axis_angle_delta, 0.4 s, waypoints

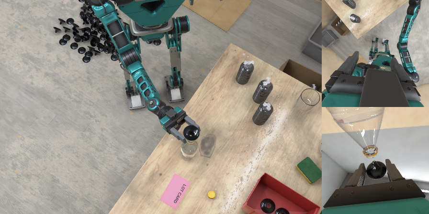R 700 30 246, 79 46 42, -49 87 -2, 58. L 311 154 506, 0 0 -100, 0 -100 0, 94. Camera 1120 -147 1587, -37 6 -92, 18 98 -1

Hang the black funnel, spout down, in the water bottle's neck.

right position: 0.9 0.3 0.0; rotation: 0.95 0.29 0.10 1.3; gripper: 4.8
